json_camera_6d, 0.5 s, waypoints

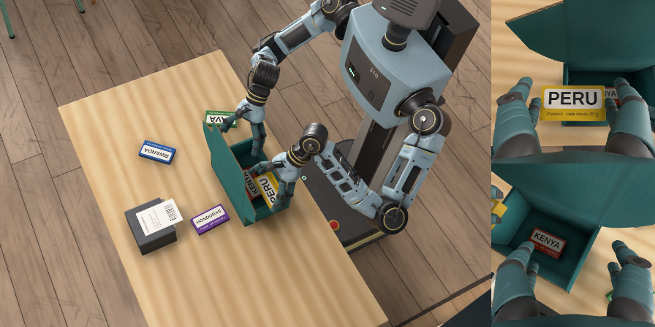R -17 -69 1708, -33 82 46, -81 -50 30, 111, tips 19 -64 131, 19 64 131, -19 64 131, -19 -64 131. L 62 70 1599, -51 60 61, -45 -79 40, 112, tips 19 66 131, 19 -66 131, -19 -59 133, -19 59 134. Base. Camera 1567, 4 -50 -87
{"right": {"position": [-0.017, -0.069, 1.708], "rotation": [-0.477, 0.278, -0.834, -0.814, -0.497, 0.300], "gripper": 0.111, "thumb": [0.019, -0.064, 0.131], "index": [0.019, 0.064, 0.131], "middle": [-0.019, 0.064, 0.131], "ring": [-0.019, -0.064, 0.131]}, "left": {"position": [0.062, 0.070, 1.599], "rotation": [-0.728, 0.069, -0.682, -0.454, -0.794, 0.404], "gripper": 0.112, "thumb": [0.019, 0.066, 0.131], "index": [0.019, -0.066, 0.131], "middle": [-0.019, -0.059, 0.133], "ring": [-0.019, 0.059, 0.134]}, "base": [0.000, 0.000, 0.000]}

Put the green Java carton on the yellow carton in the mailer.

{"right": {"position": [-0.060, -0.183, 1.792], "rotation": [-0.134, 0.440, -0.888, -0.984, -0.163, 0.067], "gripper": 0.111, "thumb": [0.019, -0.064, 0.131], "index": [0.019, 0.064, 0.131], "middle": [-0.019, 0.063, 0.131], "ring": [-0.019, -0.065, 0.131]}, "left": {"position": [0.013, 0.014, 1.667], "rotation": [-0.727, 0.040, -0.685, -0.450, -0.782, 0.432], "gripper": 0.112, "thumb": [0.019, 0.066, 0.131], "index": [0.019, -0.066, 0.131], "middle": [-0.019, -0.054, 0.135], "ring": [-0.019, 0.054, 0.135]}, "base": [0.000, 0.000, 0.001]}
